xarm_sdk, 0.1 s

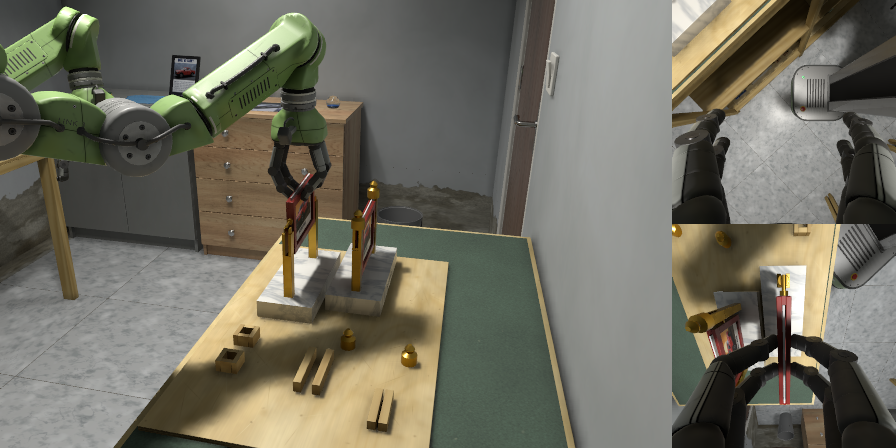R 571 -158 212, 4 4 -100, -68 73 0, 8, tips 19 -11 146, 18 13 146, -18 12 146, -18 -12 146. L 307 128 222, -1 -30 -95, -100 2 0, 126, tips 18 74 147, 18 -74 147, -18 -74 147, -18 74 147. Base. Camera 58 -990 549, 54 75 -38, 82 -58 1
right.set_servo_cartesian([570.7, -158.2, 211.7, 179.8, 3.3, -137.2])
right.set_gripper_position(52)
right.move_thumb(18.7, -11.1, 146.0)
right.move_index(18.4, 12.6, 146.0)
right.move_middle(-18.4, 12.0, 145.8)
right.move_ring(-18.4, -11.8, 145.7)
left.set_servo_cartesian([306.6, 128.3, 221.9, 179.9, -17.3, -91.3])
left.set_gripper_position(850)
left.move_thumb(18.4, 74.0, 146.6)
left.move_index(18.4, -74.1, 146.5)
left.move_middle(-18.4, -74.1, 146.5)
left.move_ring(-18.4, 74.1, 146.5)
base.move(0.0, 0.0, 0.0)

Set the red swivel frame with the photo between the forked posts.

right.set_servo_cartesian([571.1, -158.8, 207.2, 179.8, 3.3, -137.1])
right.set_gripper_position(0)
right.move_thumb(18.6, 7.8, 136.0)
right.move_index(18.4, -14.8, 131.5)
right.move_middle(-18.4, -15.0, 130.8)
right.move_ring(-18.4, 15.2, 130.7)
left.set_servo_cartesian([306.9, 128.3, 221.8, 179.8, -17.2, -91.3])
base.move(-0.1, 0.1, 0.0)
